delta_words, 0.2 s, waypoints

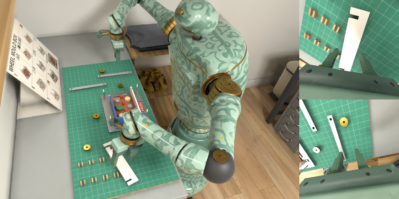R -121 772 1081, 0 100 0, -27 0 96, 34. L -51 823 503, -20 98 -9, 80 21 56, 62. Base. Camera 867, 4 70 71, 100 -6 0

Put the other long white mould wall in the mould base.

R left 1 down 1 L left 3 down 11 near 1 tipaway 0 B500500500
